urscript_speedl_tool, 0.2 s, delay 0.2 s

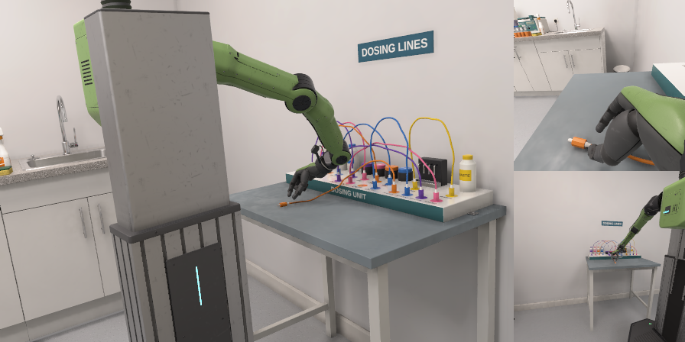R 90 383 1455, -58 79 -20, -35 -1 94, 11, tips 15 28 124, 15 65 125, 7 43 74, -10 41 66. Base. Camera 1220, -2 19 98, 100 9 0

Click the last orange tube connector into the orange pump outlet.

speedl(in_tool([0.029, -0.001, 0.101, 0.00, 0.00, 0.00]), a=5)
rq_move(226)
set_thumb([0.000, 0.000, 0.000])
set_index([0.000, 0.000, 0.000])
set_middle([0.000, 0.000, 0.000])
set_ring([0.000, 0.000, 0.000])
set_base([0.000, 0.000, 0.00])
